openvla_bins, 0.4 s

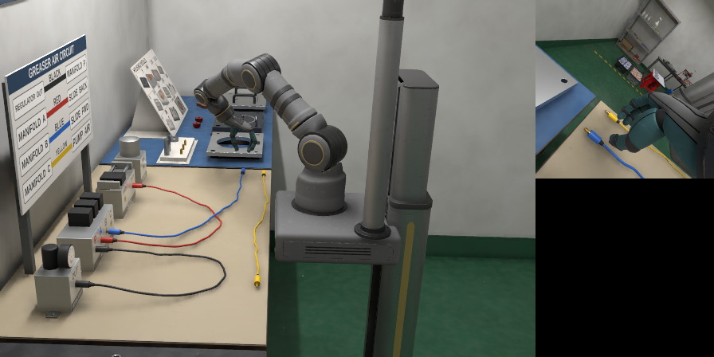R -79 -98 2078, 0 91 42, 100 2 -6, 26, tips 13 20 104, 20 59 105, 5 58 105. Base. Camera 1558, 3 -93 -35

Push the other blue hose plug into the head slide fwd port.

127 166 141 128 128 128 57 128 133 127 128 124 127 128 125 127 128 128 128
